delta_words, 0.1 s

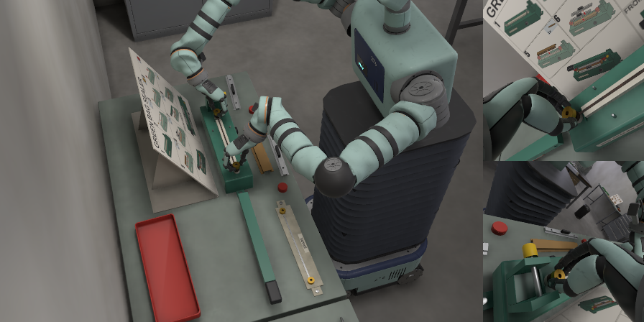R -104 1153 1177, 0 100 0, 82 0 -57, 14, tips 14 25 104, 18 51 106, 4 52 105. L -44 1154 961, 1 100 0, 90 -1 43, 15, tips 12 -26 104, 17 -54 105, 3 -52 105. Base. Camera 1245, -2 76 64, 100 3 0

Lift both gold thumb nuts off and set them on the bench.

R left 1 near 1 ccw 28 close 14t497510498i499494498m500498499 L left 2 tipnear 1 ccw 28 close 15t503492498i500505499m500502500 B500500500
